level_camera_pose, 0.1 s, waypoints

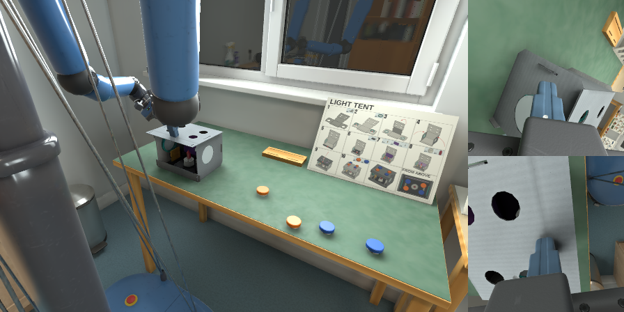R -208 357 846, 7 99 13, -52 15 -84, 0. L -265 400 1027, 69 71 -14, 69 -71 -15, 0. Base. Camera 528, 1 47 88, 100 -2 0
R448589461507599513448515416000 L434600507569571486569429485000 B500500500

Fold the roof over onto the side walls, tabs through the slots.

R448591461507599513448515416000 L434600507569571487570430486000 B500500499
